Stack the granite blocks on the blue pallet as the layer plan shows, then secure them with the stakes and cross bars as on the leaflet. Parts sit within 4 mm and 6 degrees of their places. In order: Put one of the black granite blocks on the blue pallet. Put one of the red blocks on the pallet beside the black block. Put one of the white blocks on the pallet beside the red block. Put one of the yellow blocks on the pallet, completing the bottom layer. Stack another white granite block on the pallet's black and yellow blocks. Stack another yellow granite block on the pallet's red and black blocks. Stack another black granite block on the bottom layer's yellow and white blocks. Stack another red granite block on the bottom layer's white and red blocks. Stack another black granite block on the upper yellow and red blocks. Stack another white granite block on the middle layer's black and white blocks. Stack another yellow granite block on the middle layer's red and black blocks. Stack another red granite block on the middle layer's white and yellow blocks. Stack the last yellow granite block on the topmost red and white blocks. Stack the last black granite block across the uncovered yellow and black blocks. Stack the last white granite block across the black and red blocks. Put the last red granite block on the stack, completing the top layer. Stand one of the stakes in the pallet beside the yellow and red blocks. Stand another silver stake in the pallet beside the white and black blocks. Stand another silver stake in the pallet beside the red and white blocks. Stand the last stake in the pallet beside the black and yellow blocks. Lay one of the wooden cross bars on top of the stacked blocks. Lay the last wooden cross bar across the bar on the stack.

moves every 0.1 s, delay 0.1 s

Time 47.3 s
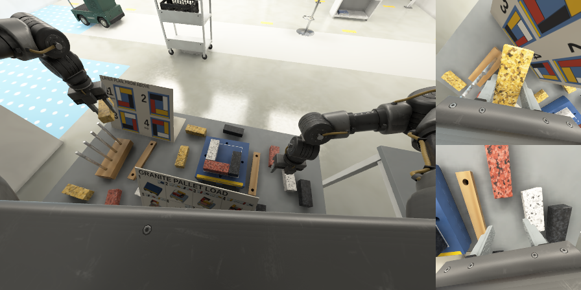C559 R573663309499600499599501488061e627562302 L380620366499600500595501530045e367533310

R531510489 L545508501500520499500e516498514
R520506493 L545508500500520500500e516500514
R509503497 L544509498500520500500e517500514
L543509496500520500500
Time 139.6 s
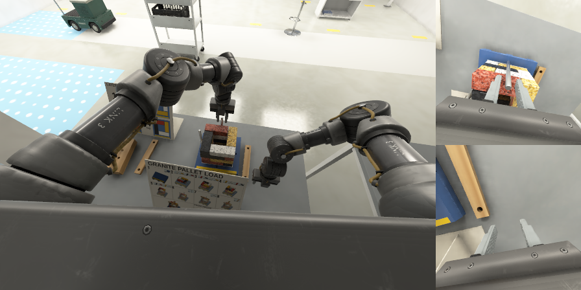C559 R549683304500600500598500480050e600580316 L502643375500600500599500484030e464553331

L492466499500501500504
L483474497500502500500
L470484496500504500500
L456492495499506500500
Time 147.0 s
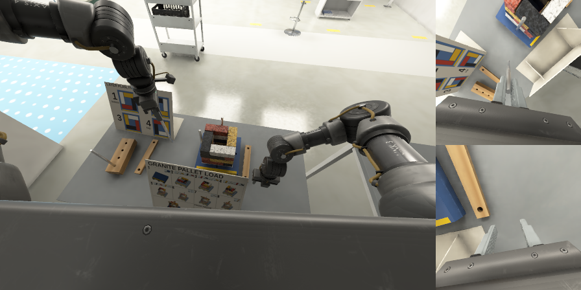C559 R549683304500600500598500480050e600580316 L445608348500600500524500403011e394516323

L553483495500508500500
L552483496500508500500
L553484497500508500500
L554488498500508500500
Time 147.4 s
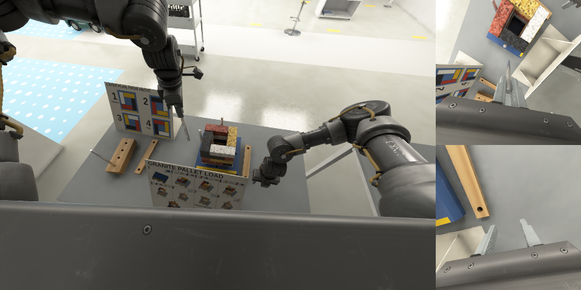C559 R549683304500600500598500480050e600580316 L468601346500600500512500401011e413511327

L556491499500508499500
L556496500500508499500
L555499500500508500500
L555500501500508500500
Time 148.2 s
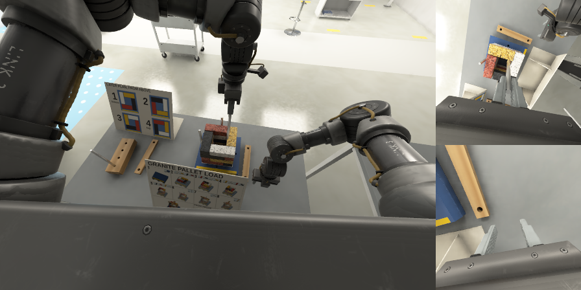C559 R549683304500600500598500480050e600580316 L513599347500600499489499401011e457512325

L529507504500504500500
L518517503501503499500
L510528501
L503535501
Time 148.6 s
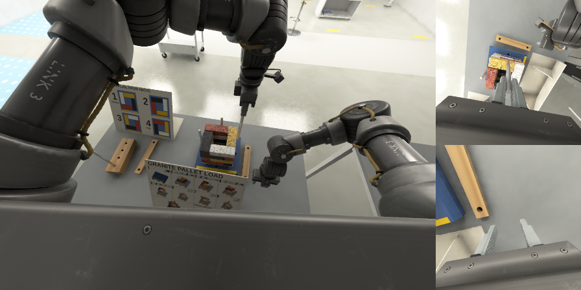C559 R549683304500600500598500480050e600580316 L522606348500600500484500401011e467518324

L500538501500500500500
L500540500
L500540499
L500539499
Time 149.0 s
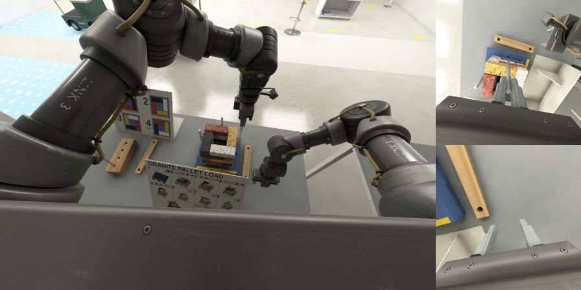C559 R549683304500600500598500480050e600580316 L522623348500600500484500401011e469529327

L500536500
L499529500
L499520500
L500510500
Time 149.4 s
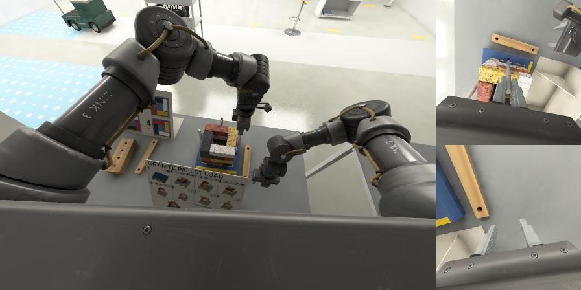C559 R549683304500600500598500480050e600580316 L522636348500600500484500401011e470538327

hold
hold
hold
L500504500
L500509500
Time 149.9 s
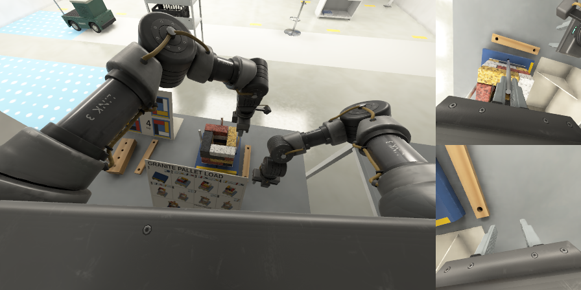C559 R549683304500600500598500480050e600580316 L522636348500600500484500401011e471539328

L500511500
L500510500
L500511499
L500512499e500513501
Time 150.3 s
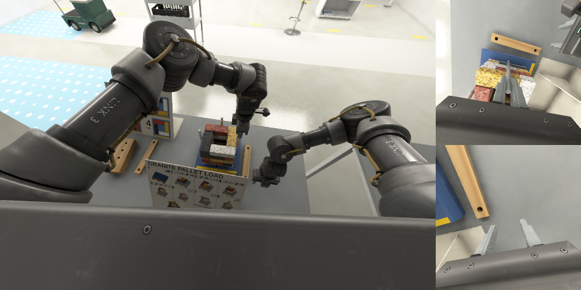C559 R549683304500600500598500480050e600580316 L523641348500600500484500401011e471543327

L500512500e500515501
L500512500e500514500
L500509500e500511500
L500506500e500506500
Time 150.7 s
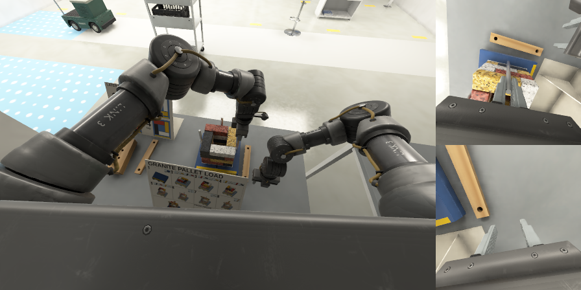C559 R549683304500600500598500480050e600580316 L523647348500600500484500401011e472549327

hold
hold
hold
hold
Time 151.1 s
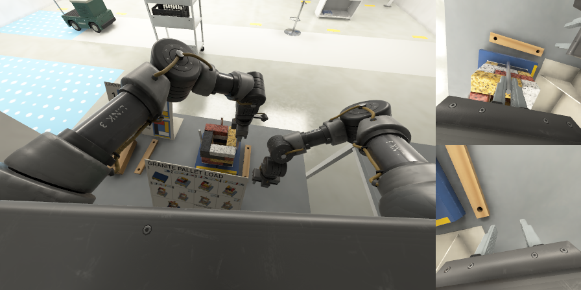C559 R549683304500600500598500480050e600580316 L523647348500600500484500401011e472549327

L499500499500500500519
hold
L500500500
hold
L500499500
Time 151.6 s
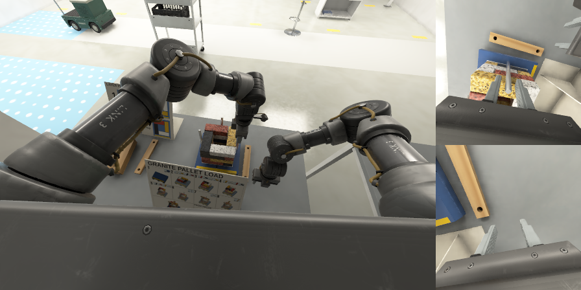C559 R549683304500600500598500480050e600580316 L523647348500600500484500401030e472549328

L500493500
L499485500
L495475499
L489469498500499500504
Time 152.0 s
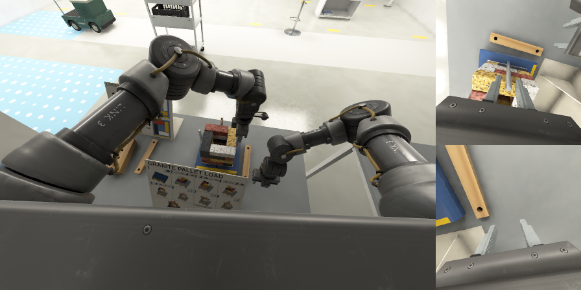C559 R549683304500600500598500480050e600580316 L522643348500600500484500401030e470544328

L474474497500497500500
L459483496500495500500
L448490495499495500500
L444494495499495500500
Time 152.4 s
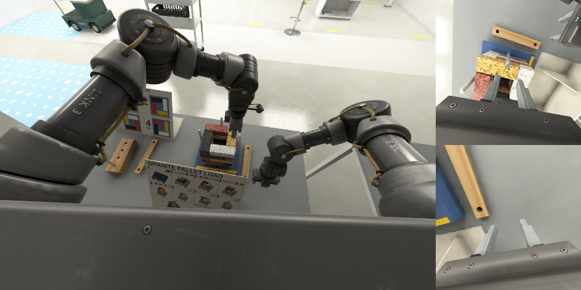C559 R549683304500600500598500480050e600580316 L510633347500600501489501401034e453537334

L443495495499494500500
L443495494500494500500
L443496493500494500500
L443498493500494500500
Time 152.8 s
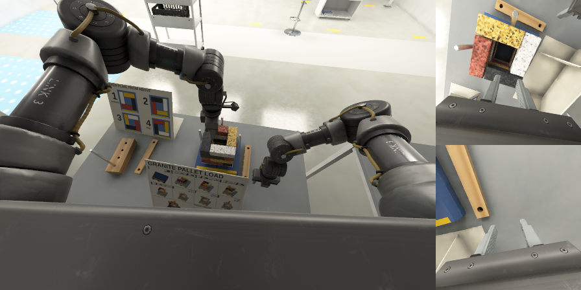C559 R549683304500600500598500480050e600580316 L486631345501600501497501400034e428534336

L443500494499494501500
L443502495499494501500
L443503495499494500500
L443504494500494500500e448499484
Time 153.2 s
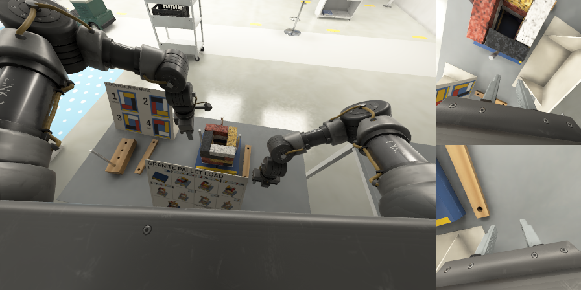C559 R549683304500600500598500480050e600580316 L462631343500600500506500400034e405534332

L443504494500494500500e451499481
L444504494500495500500e451500478
L444504494500495501500
L443504494500494501500
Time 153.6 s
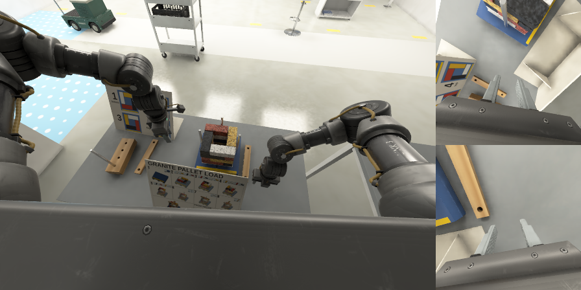C559 R549683304500600500598500480050e600580316 L437633341501600500514500401034e384535323

L444503494499494500500
L443504494500494500500
L443504494500494500500
L444504494500494501500e467503467
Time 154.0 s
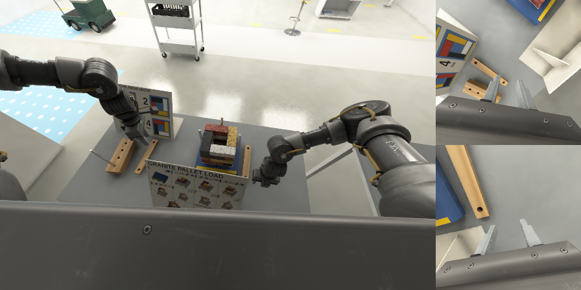C559 R549683304500600500598500480050e600580316 L413635338501600500523500403034e365537309

L444503494500494501500
L445503495500494500500e468511462
L444504494500494500500
L443505494500494501500
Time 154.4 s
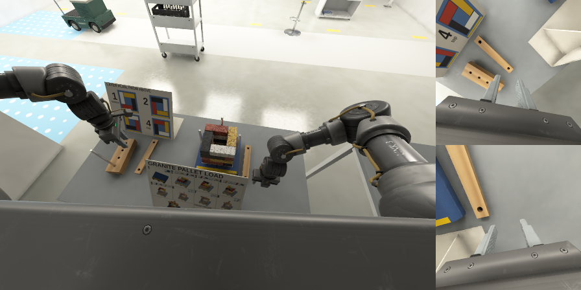C559 R549684304500600500598500480050e600580316 L390637336501600500532500405034e352541294

L443505494500494501500
L444504495500494500500
L447504495500495500500
L452504495500495501500
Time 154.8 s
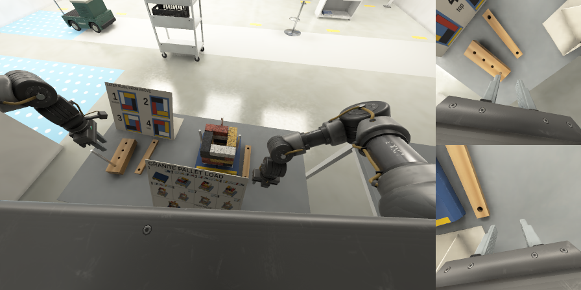C559 R549684304500600500598500480050e600580316 L365639334501600500540500408034e345544282

L465503496500496501500
L478502498
L490501499
hold
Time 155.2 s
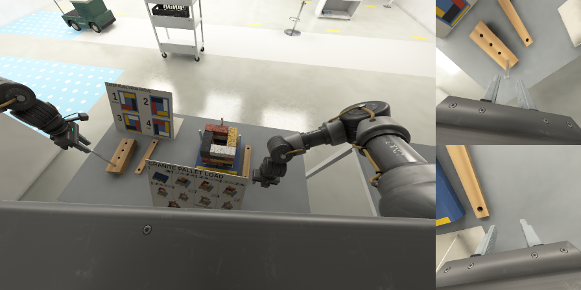C559 R550684304500600500598500480050e600580316 L352640333500600500544500410034e344546278

hold
L501509500
L500519500500499500500
L500527500
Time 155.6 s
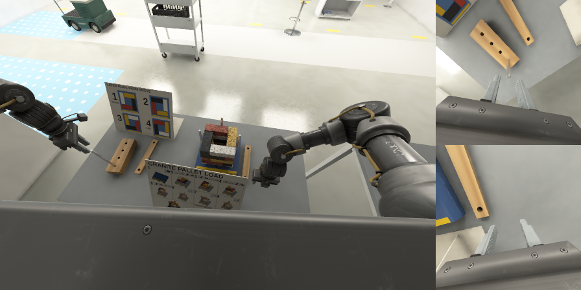C559 R549684304500600500598500480050e600580316 L352643333500600500544500410034e344547280

L500528501
L500522500
L501514500
L501506500
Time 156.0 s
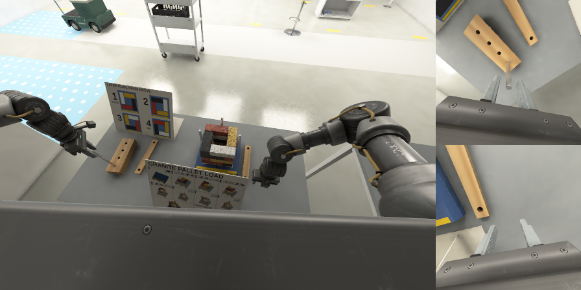C559 R549684304500600500598500480050e600580316 L352653333500600499544499410034e345550282

hold
L500500500
L500500500500500500466
hold
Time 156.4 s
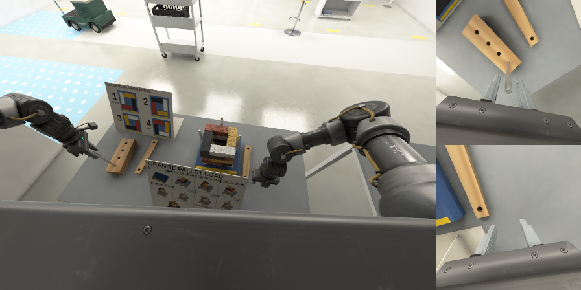C559 R549684304500600500598500480050e600580316 L352654333500600500544500410034e345551283

hold
hold
hold
hold
L500496500
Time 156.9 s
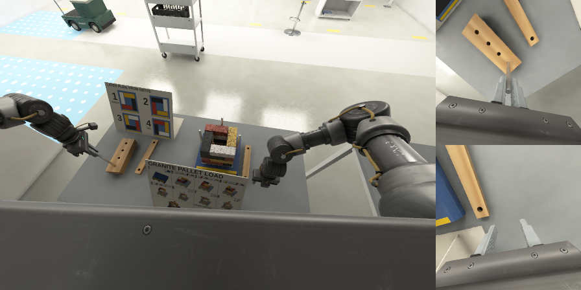C559 R549684304500600500598500480050e600580316 L352654333500600500544500410011e345550283

L500489500
L500477500
L501465500
L505462498500502500500
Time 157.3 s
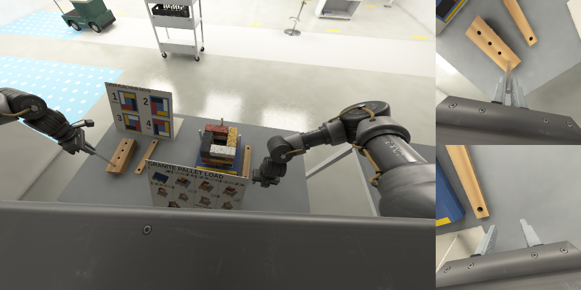C559 R549684304500600500598500480050e600580316 L352645333500600500544500410011e344548280

L511468496500504500500
L523479495500507500500
L537489493500511500500
L548494491499515500500
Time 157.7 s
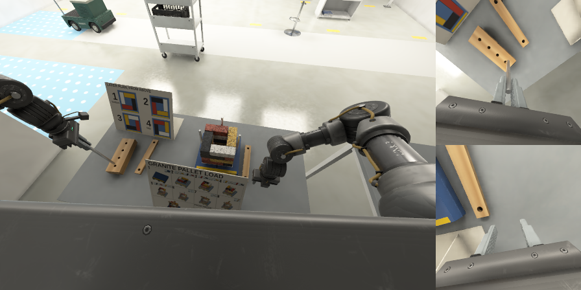C559 R549684304500600500598500480050e600580316 L361635331500600501535501406011e343545277

L554495491499516500500
L556495493500517500500
L557496494500517499500e513492526
L557496496500518499500
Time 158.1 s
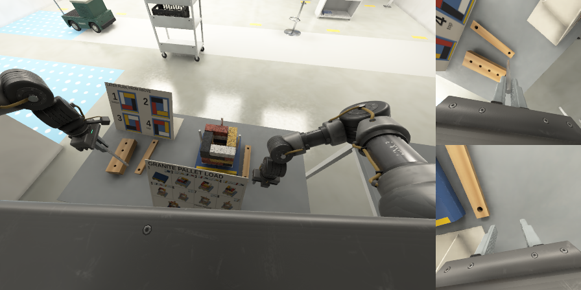C559 R549683304500600500598500480050e600580316 L384633327499600501511501401011e347543286

L557497497499518500500
L558498498499517500500
L557498499500517499500
L557498501500517499500e536492542
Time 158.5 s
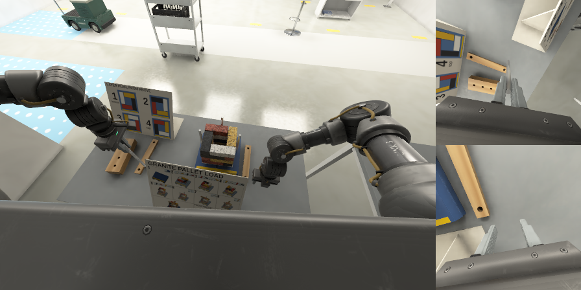C559 R549683304500600500598500480050e600580316 L408632326499600500485500401011e358540302

L556499501500517499500
L556500502500517500500
L557501502500517500500
L558501502500515500500
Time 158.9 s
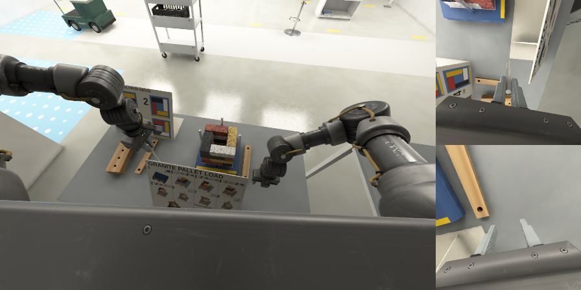C559 R549684304500600500598500480050e600580316 L432633327500600500461500408011e378539320

L557502503500510499500e553499530
L556502503500505499500
L555502503500502500500
L556502502
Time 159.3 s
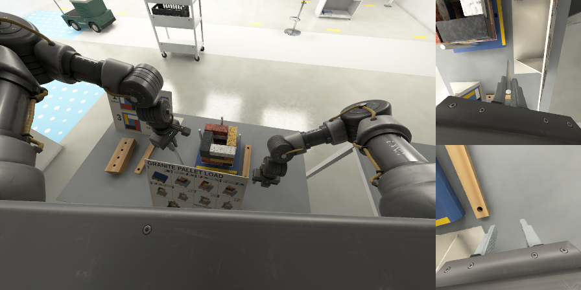C559 R549682304500600500598500480050e600579316 L456633328500600500452500412011e402538331

L557504502
L556504502
L554503501
L548503501e549503503
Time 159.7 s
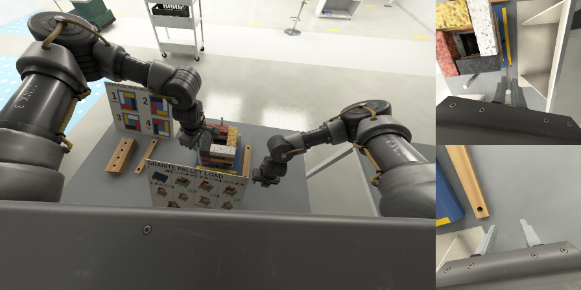C559 R549683304500600500598500480050e600579316 L480634328499600500452500412011e426541336

L540503500e539501501
L530502500
L521501499e521500499
L513500500e513495499
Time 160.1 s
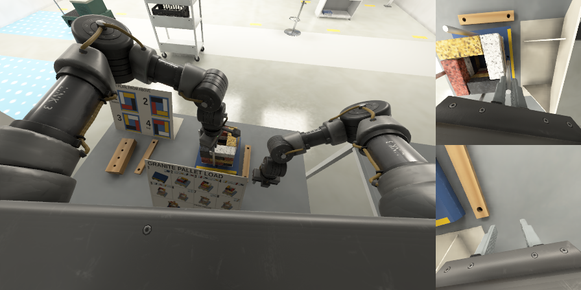C559 R549683304500600500598500480050e600580316 L494636328500600500452500412011e439542336

L505500500e507494499
L501500500e500498500
Le500499500
hold
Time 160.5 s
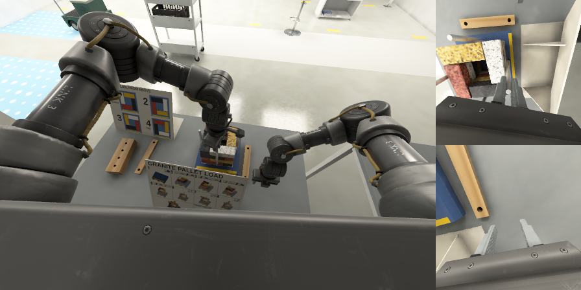C559 R549683304500600500598500480050e600580316 L495636328500600500452500412011e441541336

hold
L499506499
L499510499
L499512499
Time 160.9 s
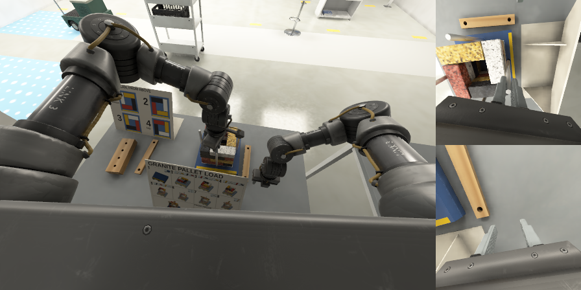C559 R549683304500600500598500480050e600580316 L495639328500600500452500412011e441542336

L500511500
L500511500
L500512499
L500512499
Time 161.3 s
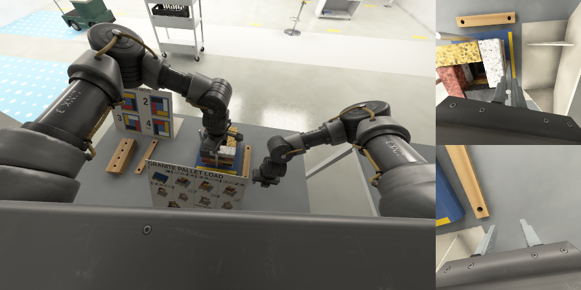C559 R549683304500600500598500480050e600580316 L495644328500600500452500412011e442546336

L500511500
L500508500
L500506500
hold
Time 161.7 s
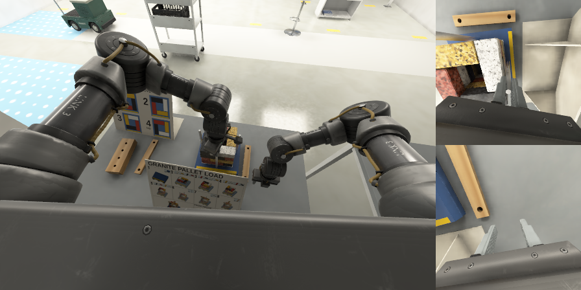C559 R549683304500600500598500480050e600580316 L495647328500600500452500412011e443549336

hold
hold
L500500499500500500519
hold
hold
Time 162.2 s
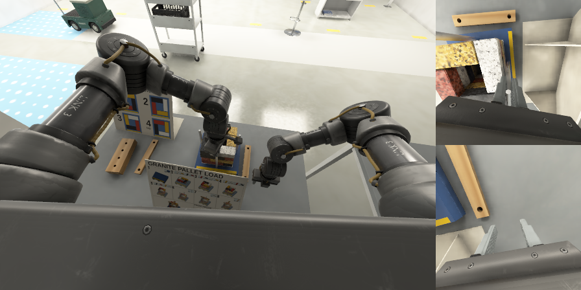C559 R549683304500600500598500480050e600580316 L495648328500600500452500412023e443550336

hold
R499500502 L500496500
R497500506 L500490500
R493500514 L498483501500499500500
